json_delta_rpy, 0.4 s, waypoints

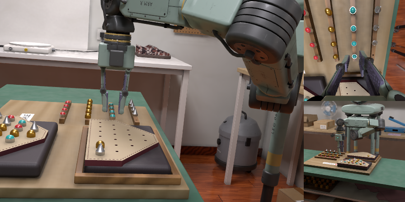R 630 -16 67, 0 0 -100, -100 4 0, 26. Camera 671 789 258, -16 -96 -21, -99 15 9

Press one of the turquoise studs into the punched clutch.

{"arm": {"position": {"x": 0.1, "y": 0.9, "z": -16.0}, "rotation": {"roll": -0.4, "pitch": 0.1, "yaw": -0.1}, "grip": 0.00}}
